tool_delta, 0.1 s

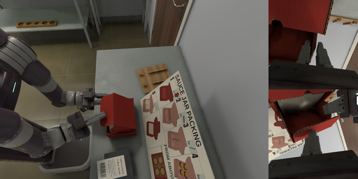R -130 560 189, 77 33 55, -52 -18 84, 0. L -113 619 292, 98 18 8, -8 0 100, 20. Base. Camera 734, 1 87 49, 100 -1 0

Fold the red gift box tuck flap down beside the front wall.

R501499500500501500500 L498505482517504506500 B500500500
